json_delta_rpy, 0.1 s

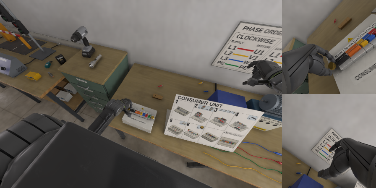R 584 -273 1192, 46 0 -89, 89 0 46, 42, tips 13 2 104, 13 77 105, 5 37 63, -8 34 56, -18 33 50. L 393 231 860, 0 0 -100, -100 -1 0, 3, tips 0 -27 105, 24 -47 105, 6 -38 58, -8 -34 53, -18 -34 47. Base. Head 22 55. Camera 120 27 1506, 53 21 -82, 37 -93 0

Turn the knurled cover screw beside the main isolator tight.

{"left": {"grip": 0.14, "thumb": {"thumb_x": 4.4, "thumb_y": 3.4, "thumb_z": -0.8}, "index": {"index_x": -4.4, "index_y": -2.8, "index_z": -0.1}}}
